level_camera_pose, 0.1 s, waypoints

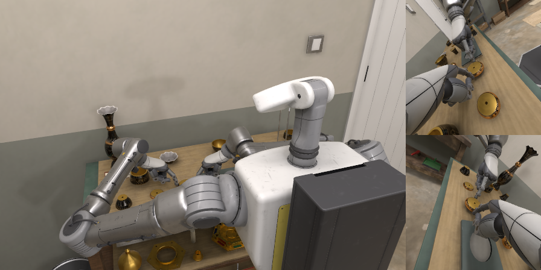R 18 778 1010, 0 100 0, -98 0 19, 0, tips 27 84 102, 30 116 132, 6 44 69, -11 41 63. L -195 778 990, 0 100 0, -90 0 -44, 0, tips 27 -85 102, 31 -116 132, 6 -43 71, -11 -41 63. Base. Camera 1593, -1 48 88, 100 3 0
R505695502500600500402500519000t500500500i500500500m500500500r500500500 L451695497500600500410500456000t500500500i500500500m500500500r500500500 B500500500

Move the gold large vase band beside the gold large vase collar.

R504695503500600500402500519000t500499501i502509496r500500501 Li501493497m500500498r500500501 B501501500
